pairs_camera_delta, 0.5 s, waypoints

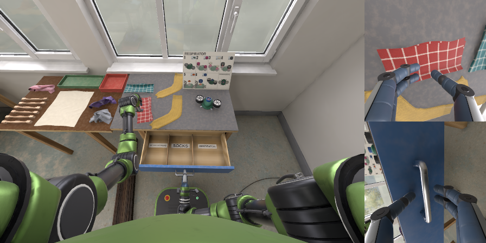R 17 357 874, 2 -48 88, -1 88 48, 36, tips 0 -28 145, 12 25 147, -12 25 147. L -311 -109 974, 0 28 96, 1 -96 28, 22, tips 0 20 145, 12 -19 147, -12 -19 147. Base. Head 0 57. Camera 1599, 0 -54 -84

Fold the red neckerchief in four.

R: position x=+0 y=-1 z=-29 rotation rx=-18.1 ry=-0.1 rz=+0.2 grip=-1 thumb thumb_x=+0 thumb_y=+1 thumb_z=+1 index index_x=+0 index_y=-1 index_z=+0 middle middle_x=+0 middle_y=-1 middle_z=+0 | L: position x=+0 y=+0 z=+0 grip=+1 thumb thumb_x=+0 thumb_y=+1 thumb_z=+0 index index_x=+0 index_y=+0 index_z=+0 middle middle_x=+0 middle_y=+0 middle_z=+0 | base forward=+0 left=+0 turn_left=+0.0
